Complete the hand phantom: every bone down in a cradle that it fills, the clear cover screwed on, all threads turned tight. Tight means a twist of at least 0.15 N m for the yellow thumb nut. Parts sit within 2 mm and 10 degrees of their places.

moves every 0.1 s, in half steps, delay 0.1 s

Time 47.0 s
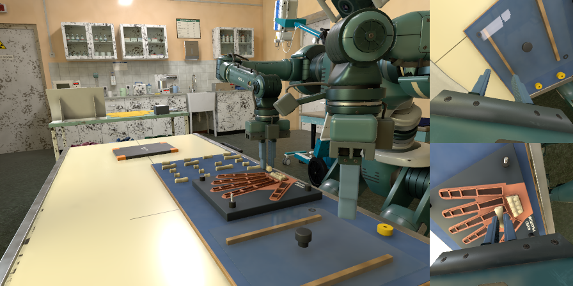C513 R538559434500600500600500510011e515488504 L545545338500600501541500591047e620489338

R528510457498570501500e516508451
R519514471498548501500e510514470
R511520484499526498500e507512480
R504520492499512498500e502512493
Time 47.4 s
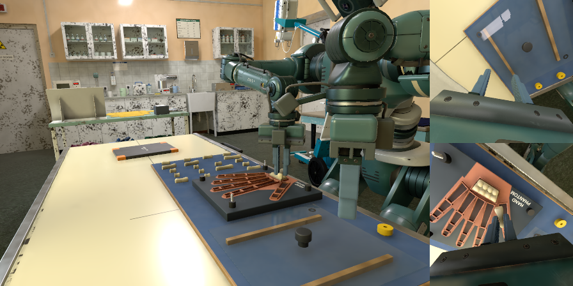C513 R544561424500600500591501458011e518490493 L545545338500600501541500591047e620489338

R500512497e500508500
R500506500
hold
hold
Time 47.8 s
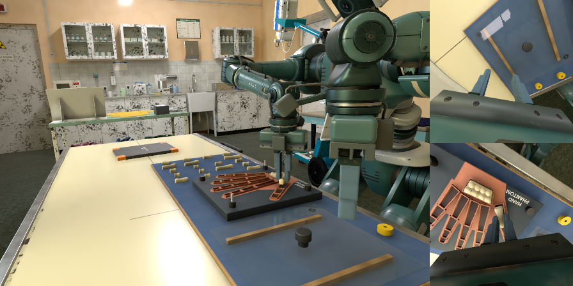C513 R545564423500600500588500453011e518491492 L545546338500600501541500591047e620489338

hold
R500506500
R501512502
R503514500
R500512500
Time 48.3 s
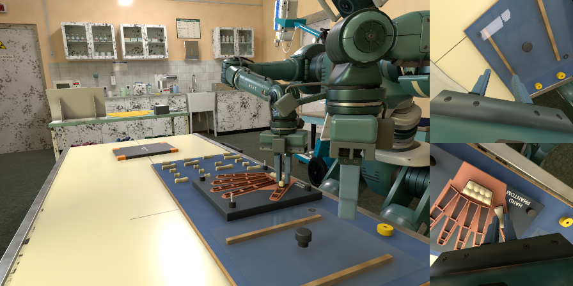C513 R545565423500600500588500453011e518492492 L545546338500600501541500591047e621489338

R499510498
hold
R500502500
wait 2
R500502500500500500506
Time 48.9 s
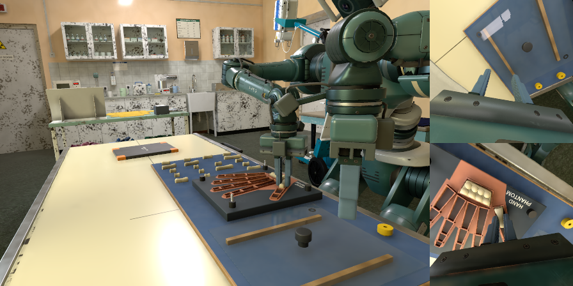C513 R545567423500600500588500453011e519493492 L545546338500600501541500591047e620489338

hold
hold
hold
R501498502
R500492503
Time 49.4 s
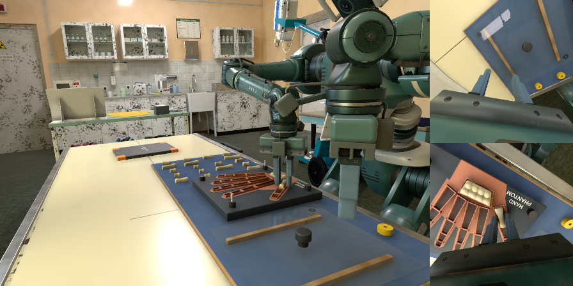C513 R545567423500600500588500453017e519493492 L545546338500600501541500591047e620489338

R496478511500502500500
R494462525500506500500
R486462545500512500506
R480474570500518500500
